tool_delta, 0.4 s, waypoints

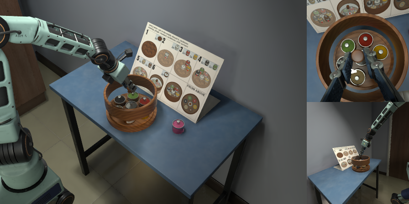R -100 883 976, 30 88 37, 78 0 -63, 27. Base. Camera 1053, 0 71 71, 100 0 0

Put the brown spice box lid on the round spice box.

R493499511500500500473 B500500500
